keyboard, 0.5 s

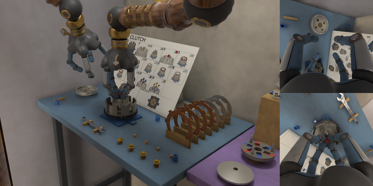R -69 387 976, 0 100 0, -67 1 74, 15, tips 0 -18 177, 20 0 177, -1 17 177, -10 0 173. L -203 327 1140, 14 88 45, -13 -43 89, 77, tips 0 48 179, 48 0 179, 0 -49 179, -49 0 179. Base. Camera 1307, 0 36 93, 100 -1 0

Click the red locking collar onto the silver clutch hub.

R> d6 r34 s4 q3 x14 thumb -1 -1 1 index 3 0 2 middle 1 4 3 ring -3 0 2 L> x1
